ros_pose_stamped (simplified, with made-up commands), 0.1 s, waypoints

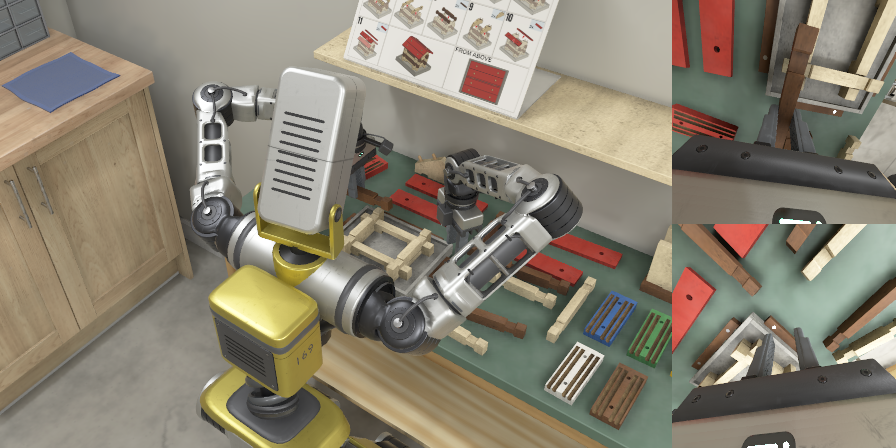R 405 -105 86, -1 1 -100, -51 -86 -1, 28. L 421 172 95, -1 -8 -100, -100 2 1, 17. Base. Camera -650 -665 1198, 57 48 -66, 62 -79 -4
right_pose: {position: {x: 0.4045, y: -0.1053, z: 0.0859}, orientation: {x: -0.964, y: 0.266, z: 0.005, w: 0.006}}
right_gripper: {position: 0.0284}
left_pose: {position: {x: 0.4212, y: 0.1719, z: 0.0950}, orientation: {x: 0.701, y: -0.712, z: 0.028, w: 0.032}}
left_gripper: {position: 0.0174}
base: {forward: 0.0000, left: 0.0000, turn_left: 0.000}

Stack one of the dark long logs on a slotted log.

right_pose: {position: {x: 0.4131, y: -0.1264, z: 0.0860}, orientation: {x: -0.945, y: 0.326, z: 0.004, w: 0.002}}
left_pose: {position: {x: 0.4175, y: 0.1395, z: 0.1021}, orientation: {x: 0.698, y: -0.714, z: 0.032, w: 0.036}}
left_gripper: {position: 0.0003}
base: {forward: 0.0000, left: 0.0001, turn_left: 0.001}
